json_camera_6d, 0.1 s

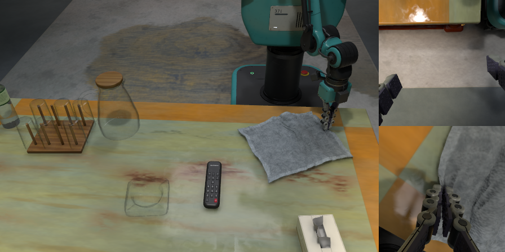R 453 -8 1232, 6 76 64, -94 26 -21, 2. L 708 -192 1052, -20 76 61, -6 -63 77, 116. Camera 845, -7 -77 -64
{"right": {"position": [0.453, -0.008, 1.232], "rotation": [0.329, 0.592, -0.736, -0.942, 0.258, -0.214], "gripper": 0.002}, "left": {"position": [0.708, -0.192, 1.052], "rotation": [-0.978, -0.113, -0.176, -0.065, -0.634, 0.770], "gripper": 0.116}}

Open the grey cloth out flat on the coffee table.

{"right": {"position": [0.467, -0.011, 1.239], "rotation": [0.329, 0.593, -0.735, -0.942, 0.261, -0.211], "gripper": 0.000}, "left": {"position": [0.708, -0.192, 1.052], "rotation": [-0.978, -0.113, -0.176, -0.065, -0.634, 0.770], "gripper": 0.116}}
